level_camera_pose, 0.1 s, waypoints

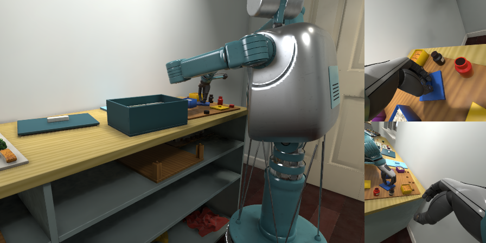R 344 26 1552, -17 95 -28, -98 -15 11, 48, tips 15 15 124, 21 78 126, 4 78 125. L 127 234 1312, 0 100 2, 30 2 -95, 10, tips 15 -34 125, 24 -58 126, 6 -60 126. Base. Camera 1068, 1 27 96, 100 -2 0
R586507638483595472402485511048t500500500i500500500m500500500 L532558578500600502530502405010t500500500i500500500m500500500 B500500500

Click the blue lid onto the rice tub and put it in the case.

R586506638483595473402485512048t499500501 L532551578499600502530502405000t501485495i498510497m500508497 B500501500
